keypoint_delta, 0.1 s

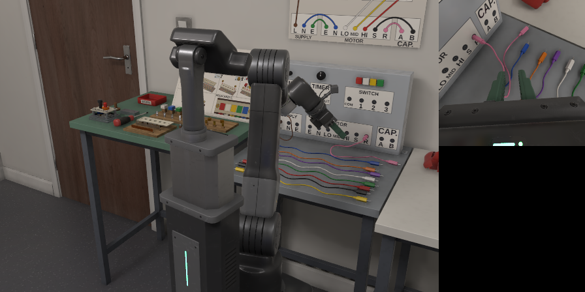R 413 560 1463, 69 72 7, 9 1 -100, 22. Base. Camera 671, -1 38 92, 100 2 0

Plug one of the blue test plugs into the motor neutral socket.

R526522471508498479498497479 B500500500
